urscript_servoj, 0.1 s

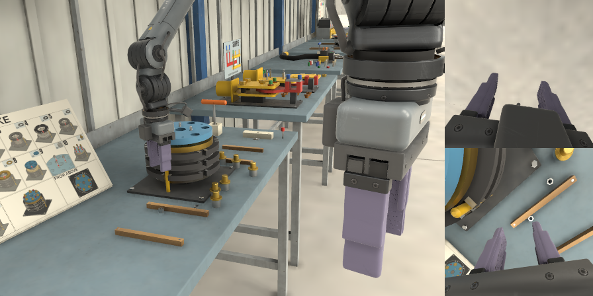R joints 83 99 -129 103 -45 -8 101, 206 -579 126, -1 -1 -100, 19 98 -1, 42. L joints 103 13 -118 68 -71 21 60, 600 129 332, 0 0 -100, -100 -9 0, 64. Torso joints 608. Base. Camera 927 234 523, -73 -60 -32, -63 78 -3
servoj([1.4522, 1.7303, -2.2510, 1.7927, -0.7895, -0.1455, 1.7645]) # right
rq_move(141) # right
servoj([1.7904, 0.2285, -2.0667, 1.1783, -1.2331, 0.3634, 1.0477]) # left
rq_move(81) # left
set_torso([0.608])
set_base([0.000, 0.000, 0.0000])

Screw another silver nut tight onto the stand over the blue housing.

servoj([1.3257, 1.6284, -2.2268, 1.7476, -0.6750, -0.1258, 1.6545]) # right
set_base([0.000, 0.000, 0.0001])
